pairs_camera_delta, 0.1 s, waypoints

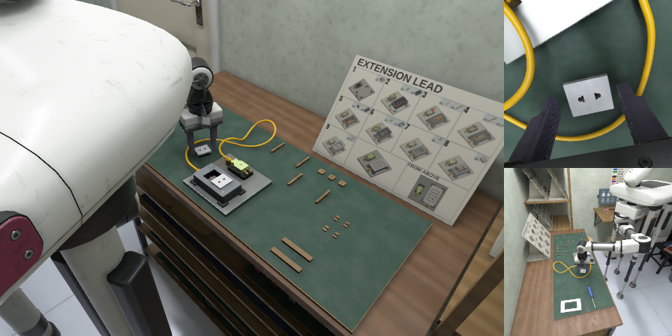R -144 -65 987, -5 76 65, -87 29 -40, 56. Base. Camera 636, 2 -76 -65

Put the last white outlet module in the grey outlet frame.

position x=+0 y=+4 z=+3 rotation rx=+0.0 ry=+0.3 rz=+0.2 | base forward=+0 left=+0 turn_left=+0.0
